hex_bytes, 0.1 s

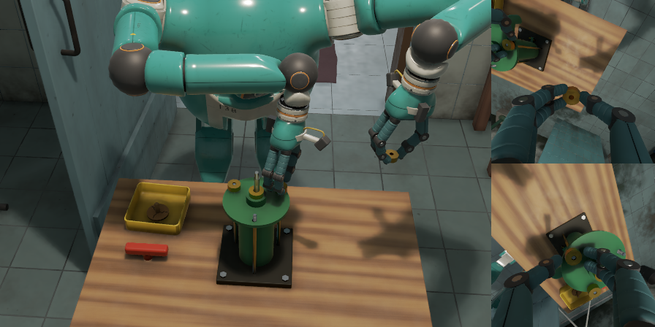R 67 842 872, -10 98 -18, -47 -20 -86, 32, tips 0 -25 145, 12 23 146, -12 24 146. L 271 748 850, -14 99 -4, 96 14 26, 15, tips 0 16 145, 12 -16 145, -12 -16 145. Base. Camera 1049, 0 67 74, 100 1 0

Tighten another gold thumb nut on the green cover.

7FB80481C82B87755FBFD800800800800800800800800800800800800800800800FF4800800800800800800800800800800800800
